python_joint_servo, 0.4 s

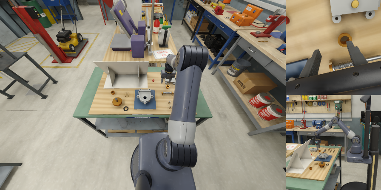R joints 5 52 66 0 62 -5, 607 -50 89, -1 0 -100, 0 -100 0, 56. Torso joints 539. Base. Head 0 54. Camera 14 153 714, 58 0 -81, 0 -100 0
arm.servo_j([0.091, 0.912, 1.158, 0.000, 1.080, -0.091])
arm.gripper.move(0.056)
torso.move(0.539)
base.move(0.000, 0.000, 0.000)
head.move(0.002, 0.948)

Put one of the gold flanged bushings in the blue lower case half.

arm.servo_j([0.140, 0.927, 1.176, -0.003, 1.046, -0.139])
